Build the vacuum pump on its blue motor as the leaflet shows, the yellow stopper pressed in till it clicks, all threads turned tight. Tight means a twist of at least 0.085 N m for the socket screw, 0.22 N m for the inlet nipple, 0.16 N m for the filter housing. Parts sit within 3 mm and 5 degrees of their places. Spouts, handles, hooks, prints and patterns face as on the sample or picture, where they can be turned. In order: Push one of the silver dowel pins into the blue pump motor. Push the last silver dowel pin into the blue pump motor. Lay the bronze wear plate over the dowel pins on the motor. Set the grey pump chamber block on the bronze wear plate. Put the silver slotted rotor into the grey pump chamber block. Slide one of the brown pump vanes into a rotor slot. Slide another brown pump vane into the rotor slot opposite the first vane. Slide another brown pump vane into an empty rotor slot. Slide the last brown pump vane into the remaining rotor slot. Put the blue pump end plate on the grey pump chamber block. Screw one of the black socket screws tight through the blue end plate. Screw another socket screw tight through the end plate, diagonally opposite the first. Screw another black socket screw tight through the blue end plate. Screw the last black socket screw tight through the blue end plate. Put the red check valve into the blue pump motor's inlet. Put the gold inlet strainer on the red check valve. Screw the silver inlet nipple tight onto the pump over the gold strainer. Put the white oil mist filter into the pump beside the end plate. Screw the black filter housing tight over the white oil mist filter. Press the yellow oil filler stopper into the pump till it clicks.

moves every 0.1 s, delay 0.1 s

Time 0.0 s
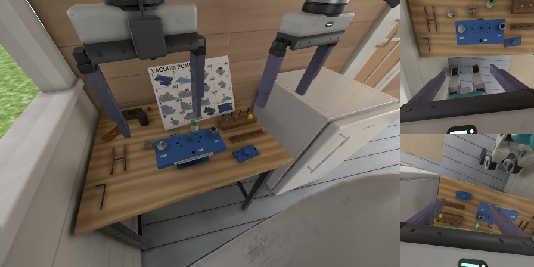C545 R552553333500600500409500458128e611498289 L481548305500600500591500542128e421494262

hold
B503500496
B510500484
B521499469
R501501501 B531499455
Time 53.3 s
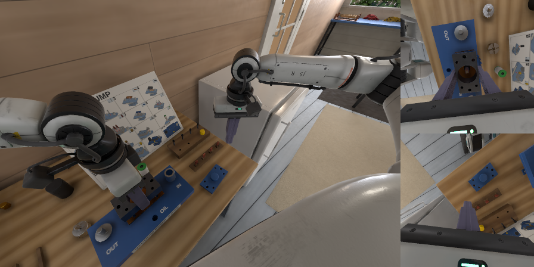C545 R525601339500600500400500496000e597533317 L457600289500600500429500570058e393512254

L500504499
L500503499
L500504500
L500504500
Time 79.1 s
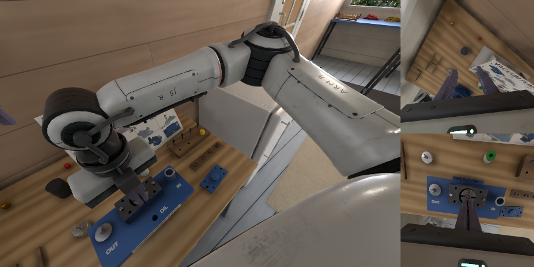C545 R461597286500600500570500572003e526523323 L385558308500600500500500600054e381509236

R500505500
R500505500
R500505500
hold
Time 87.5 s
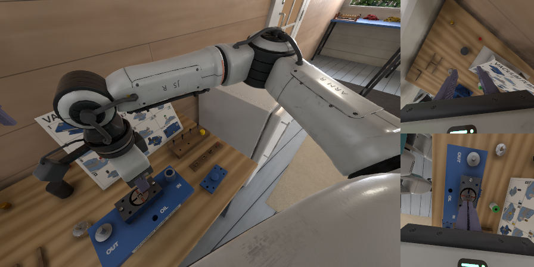C545 R460595293500600500428500570003e529526324 L385559308500600500500500600054e381510236

R500504500
R500505500
R501505500
R500505500
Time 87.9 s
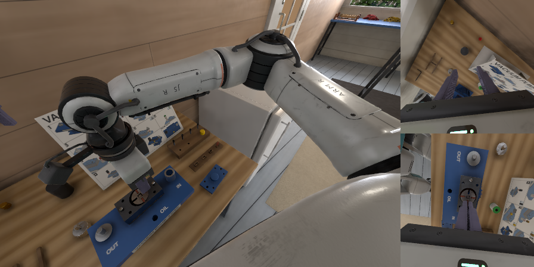C545 R460597293500600500428500570003e529526324 L385559308500600500500500600054e381510236

R500505500
R500505500
R500505500
R500503500
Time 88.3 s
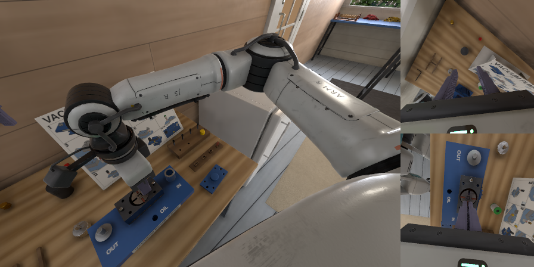C545 R461599293500600500428500570003e529528324 L385559308500600500500500600054e381510236

hold
hold
R500500500500500499515
hold
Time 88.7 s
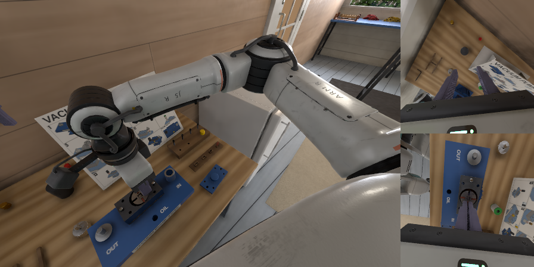C545 R461600293500600500428500570003e529528324 L385559308500600500500500600054e381510236

R500500500500500500500
hold
hold
hold
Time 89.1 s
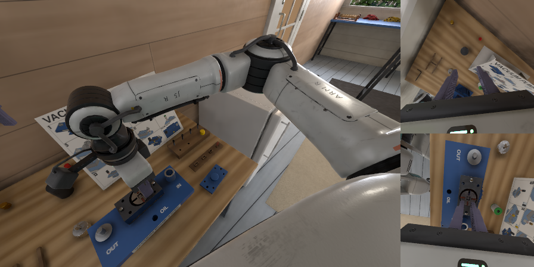C545 R461600293500600500428500570018e529528324 L385559308500600500500500600054e381510236

R501495501
R504485504
R511479513
R521481524
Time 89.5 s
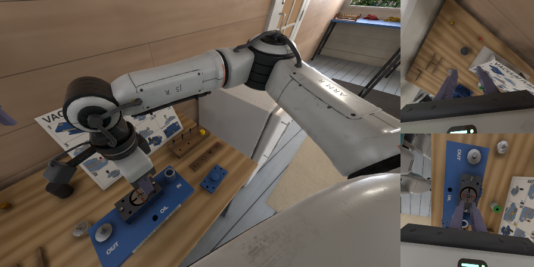C545 R463594296500600500428500569018e532525325 L385559308500600500500500600054e381510236

R529488533
R533496538
R535502540
R535506540
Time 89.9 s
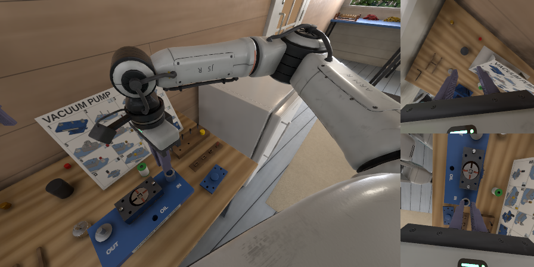C545 R477592311500600500428500570018e550526328 L385559308500600500500500600054e381510236

R535509540
R535511540
R534513540e534507497
R533515539e533505495
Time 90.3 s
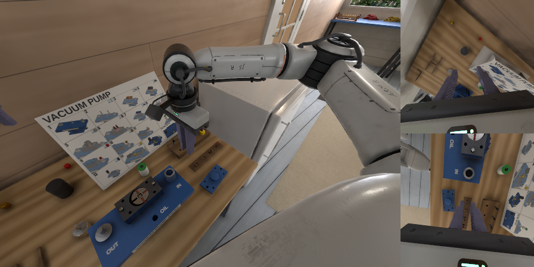C545 R492596329500600500428500569018e567529328 L385559308500600500500500600054e381510236

R533517538
R533518538
R533520538
R533523537
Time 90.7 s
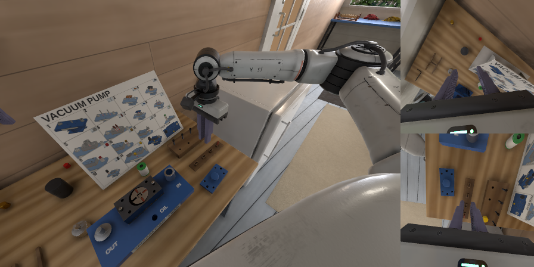C545 R505602343500600500428500569018e576531326 L385558308500600500500500600054e381509236

R529525534
R525526528
R518524521
R511519513
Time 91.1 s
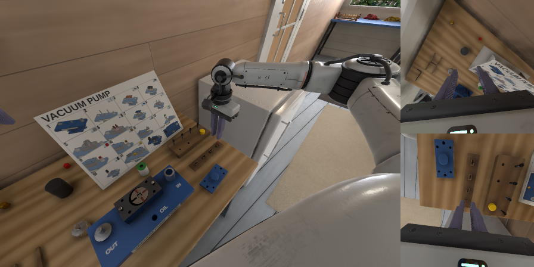C545 R517613357500600499428501570018e583536324 L385558308500600500500500600054e381509236

R504513506
R501506502
hold
hold
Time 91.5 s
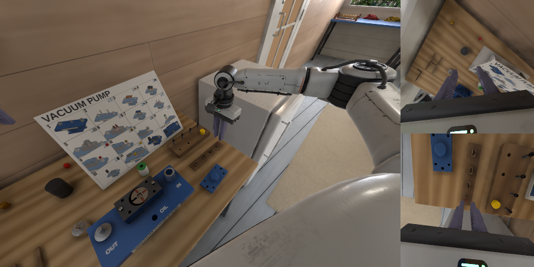C545 R519618359500600500428500570018e584539323 L385558308500600500500500600054e381509236

R501508498
R502515498
R502517498
R501513499
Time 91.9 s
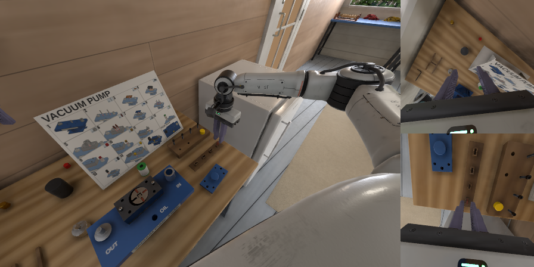C545 R519623358500600500428500570018e584541323 L385558308500600500500500600054e381509236

R500508500e499500500
Re500497500
hold
hold
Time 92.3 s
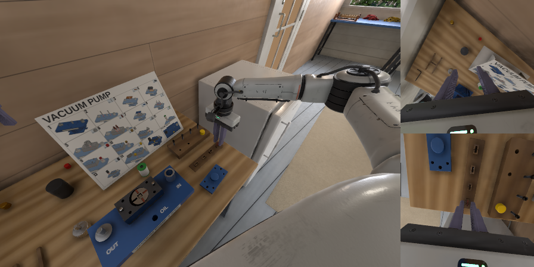C545 R519626358500600500428500570018e584541324 L385558308500600500500500600054e381509236

hold
hold
R500500500500500500482
hold
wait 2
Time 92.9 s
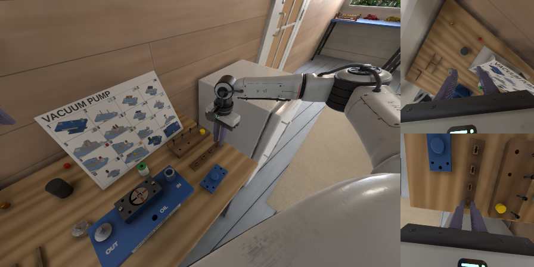C545 R519625358500600500428500570018e584541323 L385558308500600500500500600054e381509236

hold
hold
R500495500
R499485500
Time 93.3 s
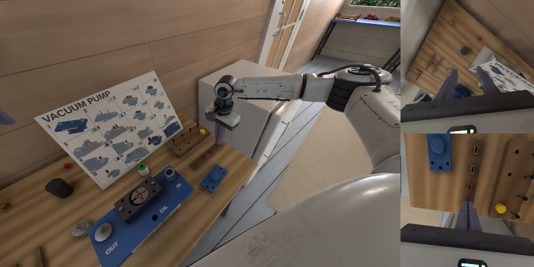C545 R519625358500600500428500570003e584541323 L385558308500600500500500600054e381509236

R495476497
R488472492
R479471486
R470471479
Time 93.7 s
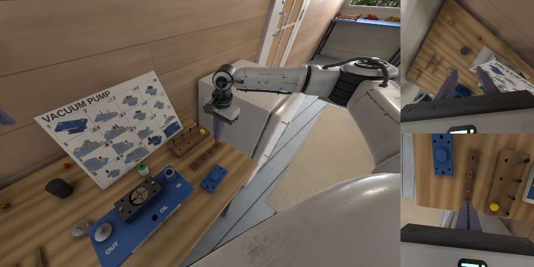C545 R516615356500600500428500570003e583538324 L385558308500600500500500600054e381509236

R464473472
R461476469
R461480467
R461482465e469490506
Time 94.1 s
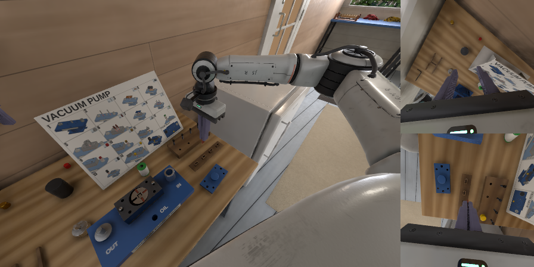C545 R498602342500600500428500570003e571532327 L385558308500600500500500600054e381509236

R463484463e469487504
R463486462e467491503
R464488461e465492501
R465488460e465493500
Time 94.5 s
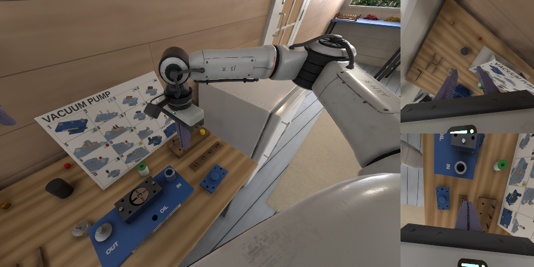C545 R482596326500600500428500570003e556528329 L385558308500600500500500600054e381509236

R466489459e464494498
R467490458e461492495
R468492457
R469493455
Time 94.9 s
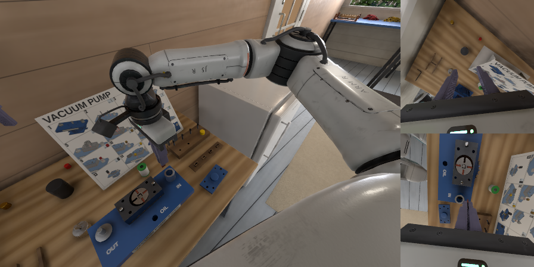C545 R467592308501600500428500570003e539525327 L385559308500600500500500600054e381510236

R472495456
R476498459
R481501467
R488505477
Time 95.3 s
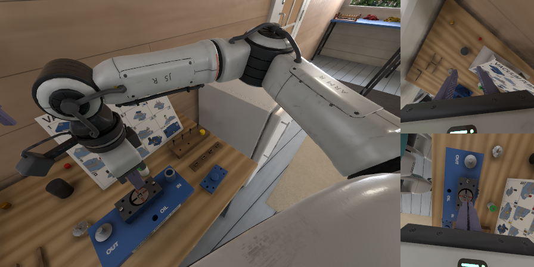C545 R456591290501600500428500570003e524524322 L385559308500600500500500600054e381510236

R494506487
hold
hold
hold
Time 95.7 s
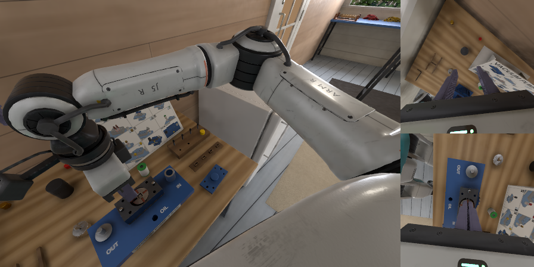C545 R455593287500600500428500570003e522524321 L385558308500600500500500600054e381510236

hold
hold
R500502500
R500504501
R500505500
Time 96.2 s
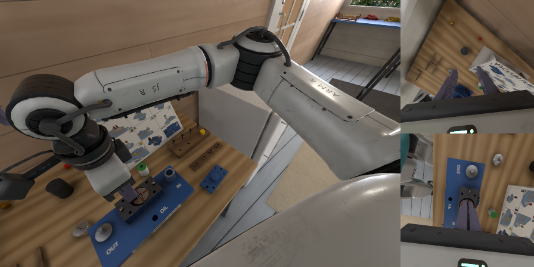C545 R455593287500600500428500570003e522525321 L385559308500600500500500600054e381510236

R500505500
R500504500
R500504500
R500505500
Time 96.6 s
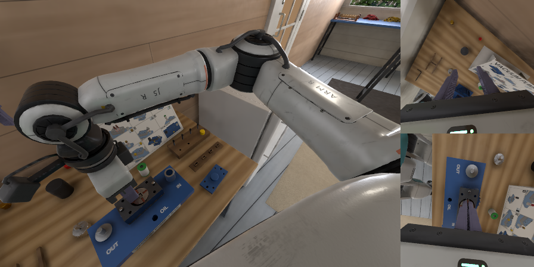C545 R455595287500600500428500570003e522526321 L385559308500600500500500600054e381510236

R500505500
R500505500
R500505500
R500505500
